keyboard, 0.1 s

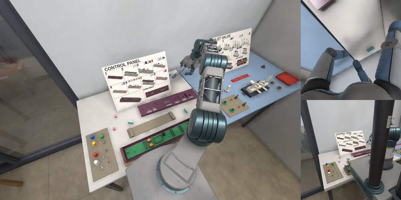R 265 678 803, -16 96 23, -58 -29 76, 24, tips 0 -22 158, 124 0 139, 0 22 158, -124 0 138. Base. Head -23 52. Camera 759, 0 79 61, 100 0 0

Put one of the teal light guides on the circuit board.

> a20 f1 w8
